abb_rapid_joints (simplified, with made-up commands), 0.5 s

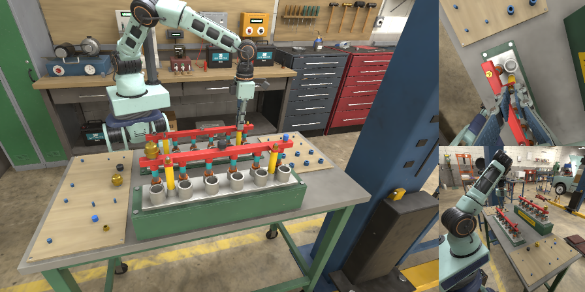R joints -7 48 45 81 -36 67 -12, 505 320 152, 0 -1 -100, 93 -36 0, 12. Torso joints 420. Base. Camera 1176 -174 567, -72 43 -54, 50 87 3
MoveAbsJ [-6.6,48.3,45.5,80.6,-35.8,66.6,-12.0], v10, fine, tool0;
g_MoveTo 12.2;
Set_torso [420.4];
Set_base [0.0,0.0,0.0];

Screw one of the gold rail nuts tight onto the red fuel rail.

MoveAbsJ [-13.7,44.2,32.7,80.5,-25.3,63.0,43.2], v150, fine, tool0;
g_MoveTo 7.4;
Set_base [0.1,0.1,0.0];
